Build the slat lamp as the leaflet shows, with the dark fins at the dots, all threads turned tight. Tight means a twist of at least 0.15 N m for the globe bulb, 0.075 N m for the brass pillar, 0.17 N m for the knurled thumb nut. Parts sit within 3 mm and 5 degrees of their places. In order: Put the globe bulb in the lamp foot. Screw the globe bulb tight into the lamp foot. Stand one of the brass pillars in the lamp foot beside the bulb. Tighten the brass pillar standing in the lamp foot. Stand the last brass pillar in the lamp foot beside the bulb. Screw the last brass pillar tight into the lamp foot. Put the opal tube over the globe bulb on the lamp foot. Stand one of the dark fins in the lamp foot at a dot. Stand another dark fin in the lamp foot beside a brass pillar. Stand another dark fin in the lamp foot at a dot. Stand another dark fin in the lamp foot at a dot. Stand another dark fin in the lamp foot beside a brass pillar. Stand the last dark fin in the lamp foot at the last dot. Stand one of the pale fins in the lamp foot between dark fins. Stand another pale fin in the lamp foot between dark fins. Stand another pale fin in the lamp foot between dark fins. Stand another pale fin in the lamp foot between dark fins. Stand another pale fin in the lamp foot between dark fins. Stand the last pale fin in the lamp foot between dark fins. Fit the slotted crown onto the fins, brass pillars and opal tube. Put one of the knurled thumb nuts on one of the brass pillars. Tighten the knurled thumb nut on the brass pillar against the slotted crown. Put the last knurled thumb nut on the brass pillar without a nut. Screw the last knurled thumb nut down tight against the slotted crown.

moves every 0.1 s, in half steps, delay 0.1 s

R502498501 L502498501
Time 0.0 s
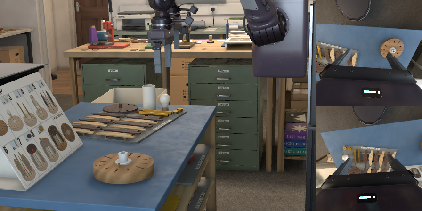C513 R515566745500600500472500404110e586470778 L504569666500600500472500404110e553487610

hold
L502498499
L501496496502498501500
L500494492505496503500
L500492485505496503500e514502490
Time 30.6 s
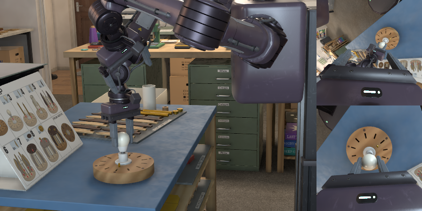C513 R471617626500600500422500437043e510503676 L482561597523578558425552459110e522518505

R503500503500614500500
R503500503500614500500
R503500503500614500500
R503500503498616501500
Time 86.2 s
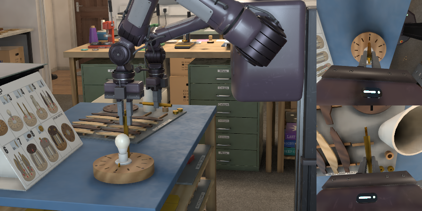C513 R499629785500600500544500590014e560533750 L474605636500600500593500462013e503493576

L503498495500614500500e497508503
L503498495500604500510
L503498495500564500509e501498510
L503498495500522500500
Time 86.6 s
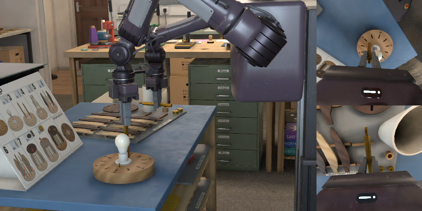C513 R499629785500600500544500590014e560533750 L474605636500600500538500408013e503492577

hold
hold
hold
hold
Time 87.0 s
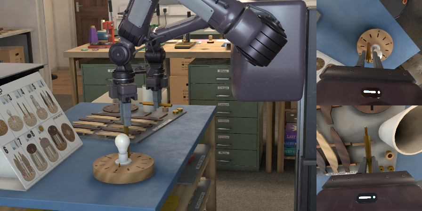C513 R499629784500600500544500590014e560533750 L474604635500600500534500406022e503492576

L502500499
hold
hold
hold
L501498498501452502500
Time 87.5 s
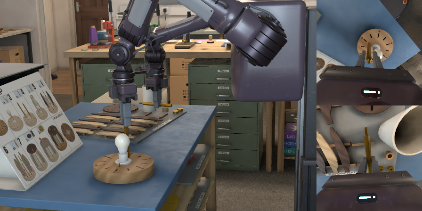C513 R499629785500600500544500590014e560533750 L474605635500600500534500406022e503492577

L501498498501404502500
L501500496500388500500
L501500498502386499500
L501498498502386499500
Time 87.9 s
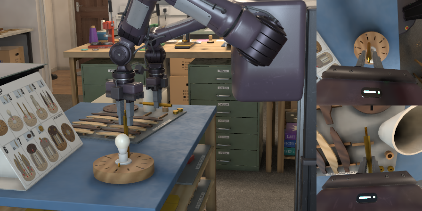C513 R499629785500600500544500590014e560533750 L474605635500600500586500450022e500496573

L503498497500388500500
L503498497500388500500e486528496
L501498498500386500500
L501498498500386500500
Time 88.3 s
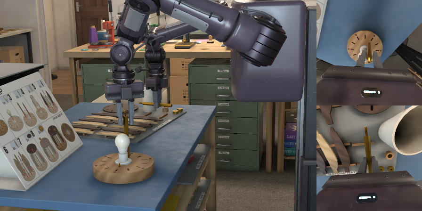C513 R499629785500600500544500590014e560533750 L474605635500600500594500534022e496503569

L503500497500388500500
L503500497500388500500
L501500498500386500500e489526499
L501498498500386500500e497506505
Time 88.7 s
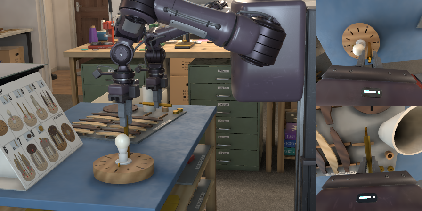C513 R499629785500600500544500590014e560533750 L474605635500600500535500594022e492510567

L503498497500388500500e500500506
L503498497500388500500e500502506
L501500498500386500500e500504506
L501498498500386500500e500502506
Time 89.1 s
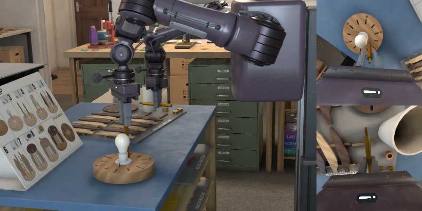C513 R499629785500600500544500590014e560533750 L474605635500600500450500587022e492511567

L503498497500388500500e502494508
L503498497500388500500e500500506
L503500497500386500500e499504504
L501500498502386499500e497508505
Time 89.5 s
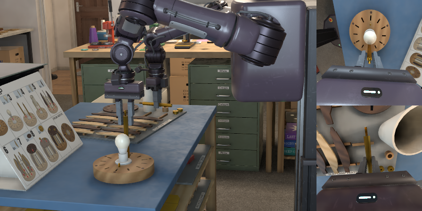C513 R499629785500600500544500590014e560533750 L474605635500600500402500518022e492511567

L501498498500388500500e500500506
L501498498500386500500e498504507
L503498497500394500487e502496506
L503500497500436500500
